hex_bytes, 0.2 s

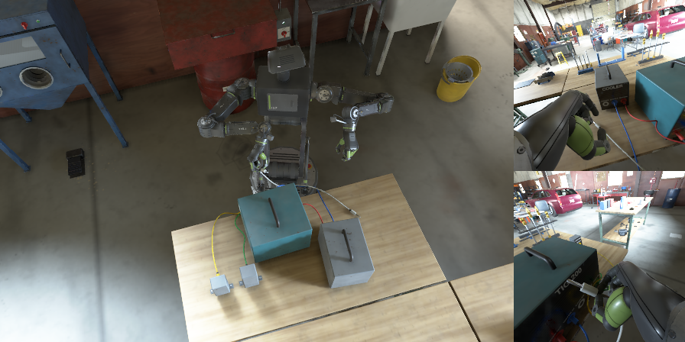R -81 1784 1044, 32 77 -55, -86 0 -50, 0, tips 16 35 106, 19 53 109, 7 45 63, -10 43 56, -22 42 51. L 315 1719 1076, -36 89 -27, -36 13 92, 15, tips 17 -26 107, 17 -68 108, 6 -43 75, -10 -40 67, -21 -39 59. Base. Camera 2040, -5 86 51, 100 6 0

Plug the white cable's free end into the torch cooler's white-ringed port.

800800800800800800FF28008008008008008008008008008008008008008008007A27578E274B89A652D7F800800800800800800800800800800800800800800800800800800
